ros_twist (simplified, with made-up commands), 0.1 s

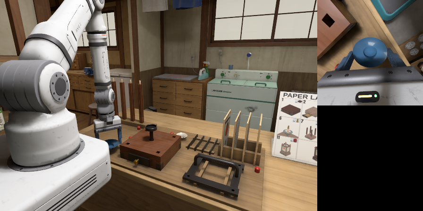R 404 149 55, 1 0 -100, -84 54 0, 86. Base. Camera -166 -444 482, 83 48 -30, 50 -87 -2

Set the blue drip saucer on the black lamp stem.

twist: {linear: {x: 0.062, y: -0.110, z: 0.245}, angular: {x: 0.00, y: 0.00, z: 0.00}}
gripper: {position: 0.076}
cmd_vel: {linear: {x: 0.000, y: 0.000}, angular: {z: 0.00}}
